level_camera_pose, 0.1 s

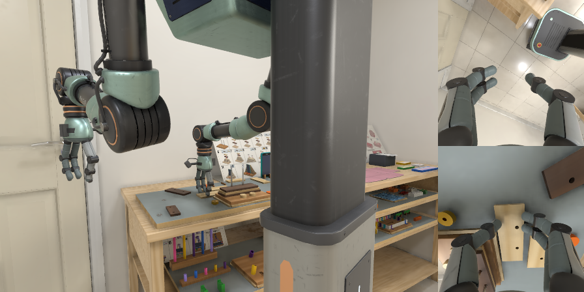R -61 286 1021, 0 100 1, -47 -1 88, 33, tips 0 -25 144, 12 25 146, -12 26 146. L -360 136 655, 0 100 0, 86 0 -51, 48, tips 0 33 146, 12 -32 146, -12 -32 146. Base. Camera 326, 0 10 99, 100 2 0
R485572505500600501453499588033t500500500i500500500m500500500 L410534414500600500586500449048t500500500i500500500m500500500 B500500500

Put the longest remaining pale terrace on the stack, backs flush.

R485572505500600500453500588017t500512496i500490498m500490498 L410534414500600499586500449049t500500499
